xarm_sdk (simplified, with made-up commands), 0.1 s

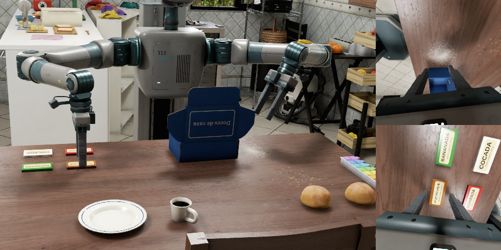R 628 -442 29, 0 0 -100, -100 0 0, 72. L 558 237 135, 9 -47 -88, 98 19 0, 66. Base. Camera 2174 -563 672, -90 28 -32, 28 96 5
right.set_servo_cartesian([627.9, -441.8, 29.1, 179.9, 0.0, -89.7])
right.set_gripper_position(478)
left.set_servo_cartesian([558.3, 236.9, 135.4, -179.9, 28.7, 100.8])
left.set_gripper_position(438)
base.move(0.0, 0.0, 0.0)

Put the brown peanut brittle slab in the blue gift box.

right.set_servo_cartesian([627.7, -441.9, 15.0, 180.0, 0.0, -89.6])
left.set_servo_cartesian([558.2, 237.0, 135.2, -179.9, 28.7, 100.8])
base.move(0.0, 0.1, 0.0)
